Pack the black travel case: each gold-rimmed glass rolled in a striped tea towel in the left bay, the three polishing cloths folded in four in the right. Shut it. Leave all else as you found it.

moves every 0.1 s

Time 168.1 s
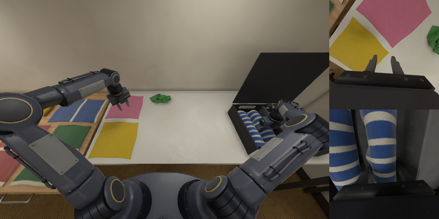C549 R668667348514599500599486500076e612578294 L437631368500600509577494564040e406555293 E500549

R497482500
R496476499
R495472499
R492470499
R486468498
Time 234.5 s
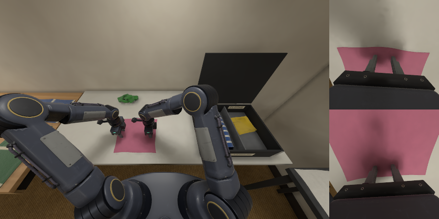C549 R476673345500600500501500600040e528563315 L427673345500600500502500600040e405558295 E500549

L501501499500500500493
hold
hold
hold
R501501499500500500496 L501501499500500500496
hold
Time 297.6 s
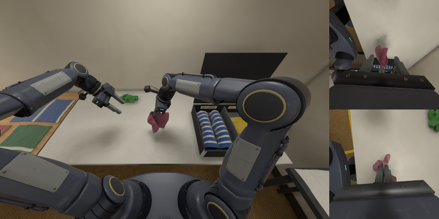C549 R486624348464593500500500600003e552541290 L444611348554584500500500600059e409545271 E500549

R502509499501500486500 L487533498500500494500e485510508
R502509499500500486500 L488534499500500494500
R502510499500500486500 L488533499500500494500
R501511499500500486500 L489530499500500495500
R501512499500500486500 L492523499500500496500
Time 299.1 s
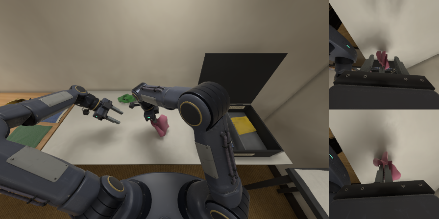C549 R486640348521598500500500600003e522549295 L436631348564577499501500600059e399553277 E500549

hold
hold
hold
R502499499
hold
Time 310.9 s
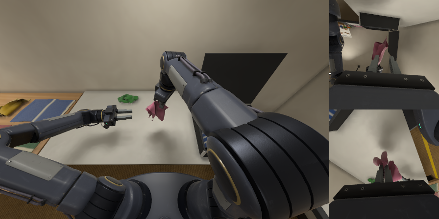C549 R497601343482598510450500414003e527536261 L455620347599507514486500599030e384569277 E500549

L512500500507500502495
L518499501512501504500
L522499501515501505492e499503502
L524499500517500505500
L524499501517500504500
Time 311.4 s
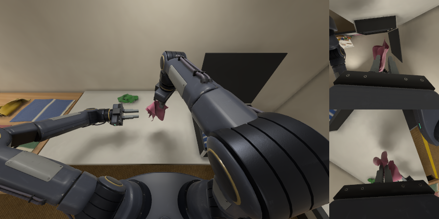C549 R497601343482598510450500414003e527536261 L466620347598510515488474596022e384570278 E500549

L523499501514501504500
L522500501510501503500
L521501502506500502500
L519502502503499501497
L519502502501500501497
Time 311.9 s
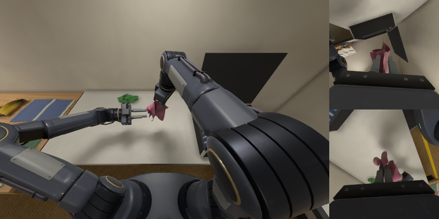C549 R496601343482598510450500414003e527536261 L475621349598512516490461592022e384572283 E500549

L518501502500500500497
L515500502
L511500500
L506500499
hold
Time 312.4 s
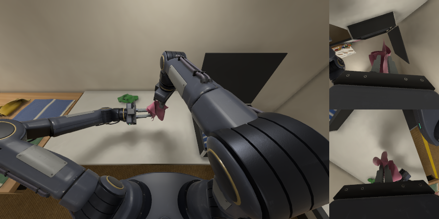C549 R496601343482598510450500414003e527536261 L482621350598512516490461592019e384574287 E500549

hold
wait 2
L501499499500500501490
L501499499500500500490
L501500499500500500490
hold
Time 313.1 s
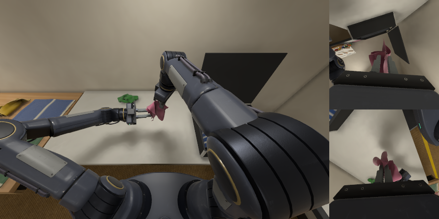C549 R496601343482598510450500414003e527536261 L482621350598512516490461592019e384574287 E500549

hold
L501499499500500500495
hold
hold
hold
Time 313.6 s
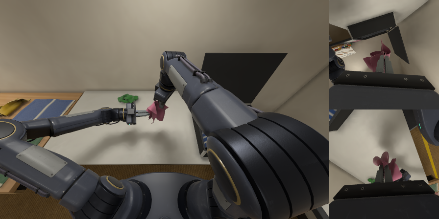C549 R496601343482598510450500414003e527536261 L482621350598512516490462592002e385573287 E500549

hold
hold
hold
L501499499500500500490
hold
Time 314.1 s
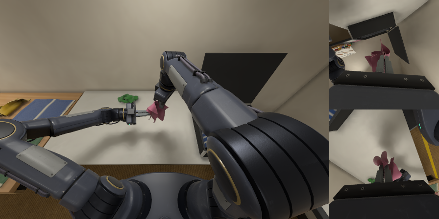C549 R496601343482598510450500414003e527536261 L482621350598512516490462592002e385573287 E500549

hold
hold
hold
hold
hold
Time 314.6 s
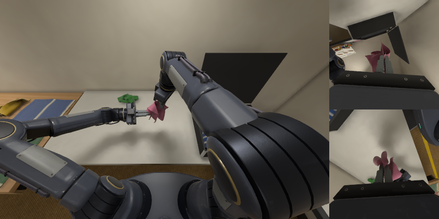C549 R496601343482598510450500414003e527536261 L482621350598512516490462592002e385573287 E500549

hold
hold
hold
R501499499500500501510
R501500499500500500504
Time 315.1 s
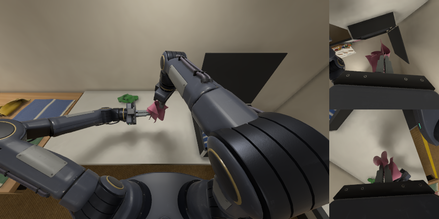C549 R496601343482598510450500414003e527536261 L482621350598512516490462592002e385573287 E500549

R501500499500500500513
hold
hold
hold
hold
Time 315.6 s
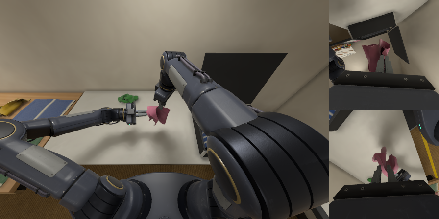C549 R496601343482598510450500414016e527536261 L482621350598512516490462592002e385573287 E500549

hold
R501499498501500500510
R503497498501499500500
R506495499500498500503
R511491500500495500500
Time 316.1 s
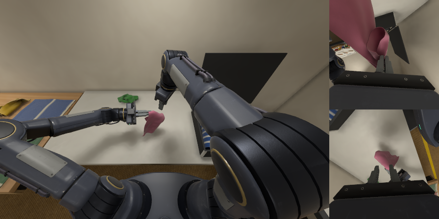C549 R497600343482598510451500413029e528536261 L482621350598512516490462592002e385573287 E500549

R516486499500491500500
R518484498500488500500 L501498499499500501500
R519486498500486500500 L499495499498500503500
R517491498500485500500 L497491500496500504500
R515496497500484500500 L495488500493501506500
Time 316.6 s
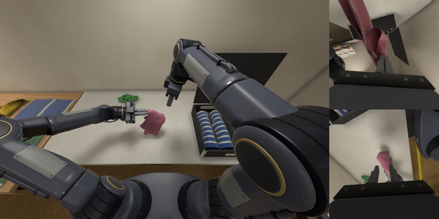C549 R506594342480598506474500403029e536534263 L480619350597517515492466594002e387569285 E500549

R514498496500483500500 L493486500491501507500
R514499496500483500500 L493484499489501508500
R513500497500483500500 L492483499489501509500
R513500497500482500500 L491483500489501509500
R514499497500483500500 L491483500489501509500
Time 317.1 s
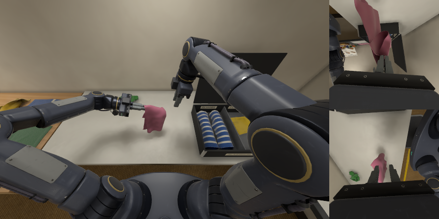C549 R513594341479598499506501400029e542534265 L475611350594534508497484599002e397556280 E500549

R513499497500483500500 L492483499489501508500
R513500497499483500500 L492482499490501509500
R514500497500483500500 L494482499491501510500
R514499497500483500500 L496480499493500511500
R513499496500483500500 L498480499496500512500
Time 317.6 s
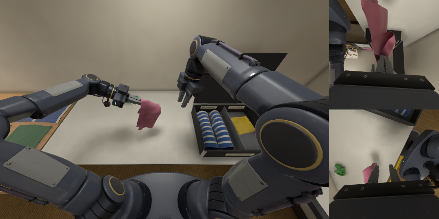C549 R520594340481598492537500407029e547534267 L472601350586552501500499600002e404549277 E500549

R514499497500483500500 L499479499498500513500
R514500497500483500500 L501478499500500513500
R514500497500483500500e501501504 L501478499500500514500
R513499497500483500500 L501478499500500514500
R513499497500483500500 L501477499500500514500
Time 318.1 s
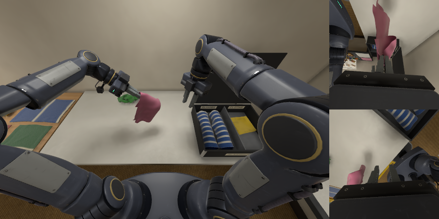C549 R527593339484598487564500424029e549534269 L471590350570572500500500600002e411545274 E500549

R514500497500483500500 L501477499500500514500
R514500497500483500500 L501478499500500514500
R514499497500482500500 L500477499500500514500
R513499497500483500500 L500478499499500513500
R513500497500484500500 L500480499499500512500
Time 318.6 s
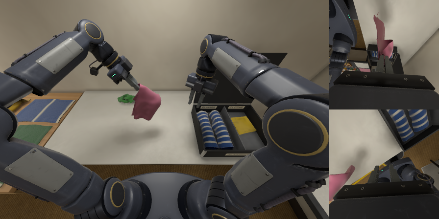C549 R534593338489598482585500447029e552534271 L471578351550587500500500600002e415543278 E500549

R510500498500487500500 L500486498500500509500
R508499498500491499500 L500490498500500507500
R504499498500495499500 L500494498
L501497499
hold
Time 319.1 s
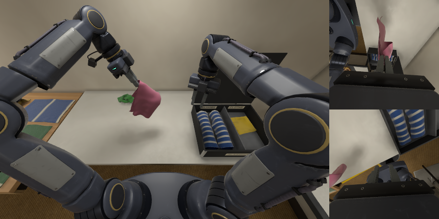C549 R536594338492598481591500458029e553535271 L471575350542591500500500600002e417543281 E500549

hold
hold
hold
hold
hold
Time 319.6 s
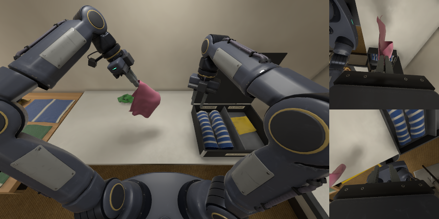C549 R536594338492598481591500458029e553535271 L471575350543590500500500600002e417543281 E500549

hold
hold
hold
hold
hold
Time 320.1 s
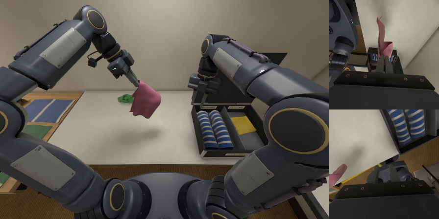C549 R536594338492598481591500458029e553535271 L471575350543590500500500600002e417543281 E500549

hold
hold
hold
hold
R500500499501498502500 L499500499500501501500
R499502499503496503500 L499500499500501502500
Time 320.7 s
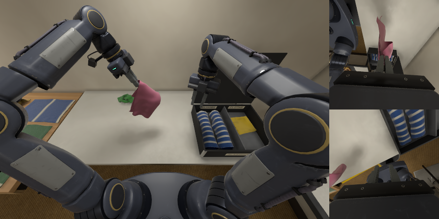C549 R536594338491598481591501459029e553534271 L471575350542591500500500600002e417543281 E500549

R497504499505493505500 L498500499500500503500
R495506499506489506500 L497499499500500504500
R495507499507488507500 L496499498500500505500
R495507500507487508500 L495500499500500506500
R494507500508486509500 L494500499500500507500
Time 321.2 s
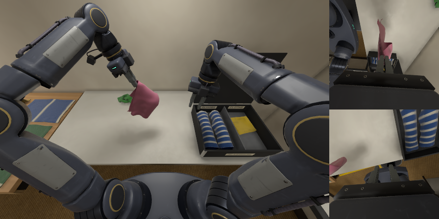C549 R534597338482598489596515477029e559534267 L469575350535594500500500600002e418543282 E500549

R494507500508486508500 L494500499500500507500
R494507499508487508500 L493500498500500507500
R494506499507487508500 L493500498500500507500
R494507499508487509500 L493500499500500508500
R494507499508486509500 L493500499500500508500
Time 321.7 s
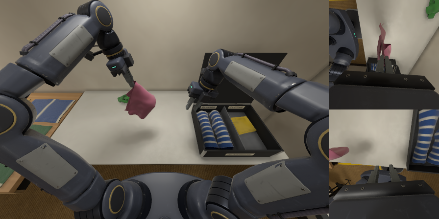C549 R531601338471596496596529502029e565535264 L466575350524597500500500600002e420543284 E500549

R494507499508487508500 L494499499500500507500
R494506499507487508500 L494499499500500507500
R494506498507487508500 L494500498500500507500
R494506498508487508500 L493500498500500507500
R494507498508486508500 L493500498500500508500e501502505
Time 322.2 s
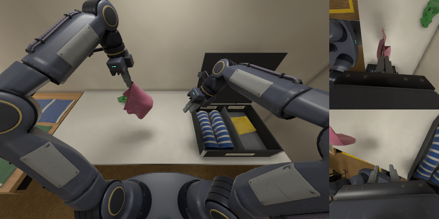C549 R527605338457590500586541530029e569535263 L462575350511599500500500600002e422543285 E500549

R494506498508486508500 L494499499500500508500
R493506499508487508500 L493500500500500507500
R493506499508487509500 L493499499500500507500
R492507499509489509500 L493499498500500507500
R492507501510490509500 L493499499500500507500
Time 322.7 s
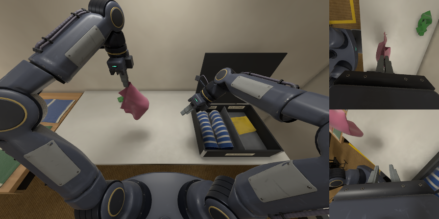C549 R523609338442581502567547558029e570536264 L458575350496600500500500600002e423543287 E500549

R491507501511491509500 L493500498500500507500
R489508502512491509500 L493500499500500507500
R489508502512492510500 L494499499500500507500
R490507503512492510500 L494499499500500508500
R490507502512491510500 L493499499500500508500
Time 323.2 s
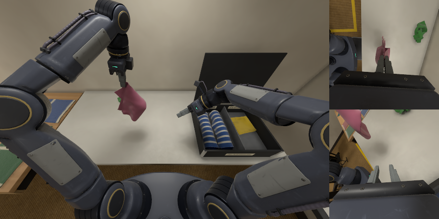C549 R518613340428569507548542577029e570536267 L455575351483598500500500600002e425543288 E500549

R489507502513491509497 L493499498500500507500e507497499
R489507502513492510500 L493499498499500507500e509496497
R490507501512492510500 L494499498500500507500e509496497
R490507501512492510500 L494499499500500507500e509496497
R489507501512491510500 L493499499500500507500e509496497
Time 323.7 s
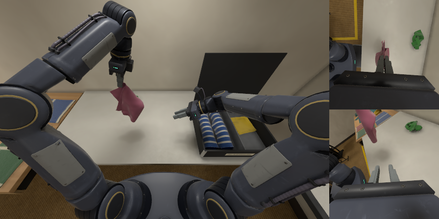C549 R513617341417555509530532590026e568537275 L452575350471596500500500600002e429541286 E500549

R490507501512492509500e492505523 L493499499500500507500e508497498
R490507501512492509500 L493499499500500507500e508498498
R490506501512492510500 L493498498500500507500e508498498
R490507501512491510500 L494498498500500507500e507498498
R491506500512492509500 L495498499500500506500e505498499
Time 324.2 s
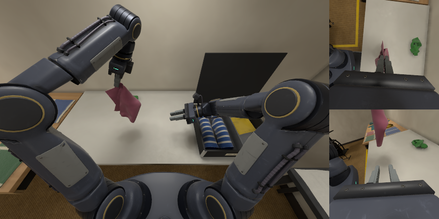C549 R507621342408538505512515598026e565541288 L448575350459591500500500600002e433540285 E500549

R491506500511493509500 L496499499500500505500e504499500
R493504500508494507500 L497499499e503500500
R496503500505496504500 L498499499500500502500
hold
L500500498
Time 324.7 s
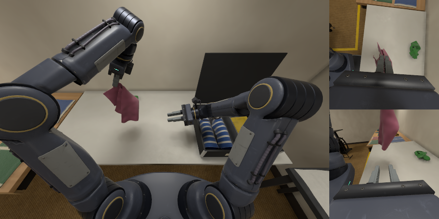C549 R504624343403526500500501600026e564545296 L446575350453588500500500600002e435539284 E500549

hold
hold
hold
R500499499501500500500
hold
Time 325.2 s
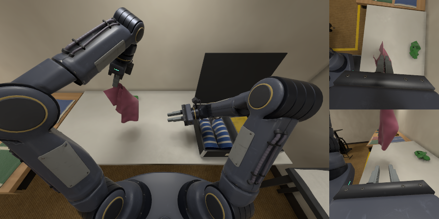C549 R504623343403526500500500600026e564545296 L446575350453588500500500600002e434539284 E500549

L499499499
hold
hold
hold
L500500498
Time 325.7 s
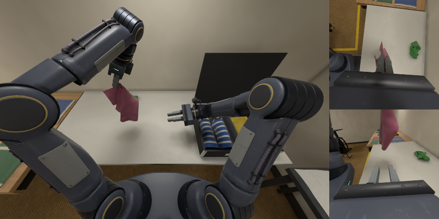C549 R504623343403526500500500600026e564545296 L446575350453588500500500600002e434539284 E500549

hold
hold
hold
hold
hold
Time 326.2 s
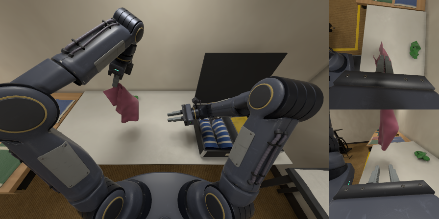C549 R504623343403526500500500600026e564545296 L446575350453588500500500600002e434539284 E500549

hold
hold
hold
hold
hold
